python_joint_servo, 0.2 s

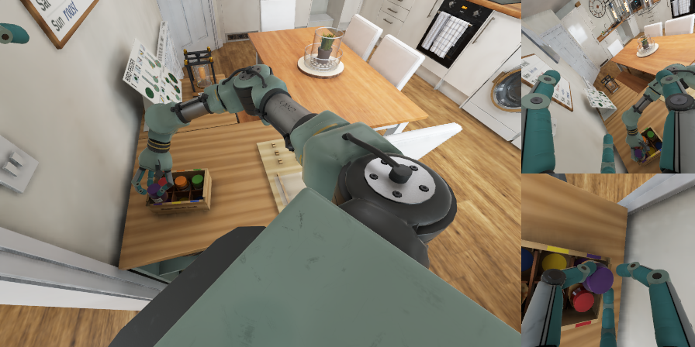R joints 81 28 -104 74 135 -57 9, 567 -58 129, -3 57 -82, 81 49 31, 39, tips 0 -28 147, 20 11 144, -27 16 147. L joints 162 21 -125 123 28 -18 -138, 430 -94 659, 58 -77 -25, -81 -59 -6, 142, tips 0 82 147, 71 -41 147, -71 -41 147. Torso joints 486. Base. Head -47 54. Camera 76 -54 682, 40 -43 -81, -73 -68 0
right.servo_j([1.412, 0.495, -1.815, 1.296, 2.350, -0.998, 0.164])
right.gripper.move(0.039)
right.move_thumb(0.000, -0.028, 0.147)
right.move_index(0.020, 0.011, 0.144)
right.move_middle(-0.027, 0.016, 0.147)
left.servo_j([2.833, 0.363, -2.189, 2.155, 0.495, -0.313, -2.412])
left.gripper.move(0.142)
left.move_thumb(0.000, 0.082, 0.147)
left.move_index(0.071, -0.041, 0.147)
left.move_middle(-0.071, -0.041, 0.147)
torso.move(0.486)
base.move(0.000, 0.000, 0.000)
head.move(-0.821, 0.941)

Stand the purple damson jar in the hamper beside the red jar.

right.servo_j([1.350, 0.471, -1.817, 1.234, 2.341, -0.965, 0.096])
right.gripper.move(0.024)
right.move_thumb(0.000, -0.021, 0.145)
right.move_middle(-0.020, 0.008, 0.144)
left.servo_j([2.830, 0.364, -2.187, 2.159, 0.495, -0.319, -2.410])
torso.move(0.487)
head.move(-0.819, 0.941)
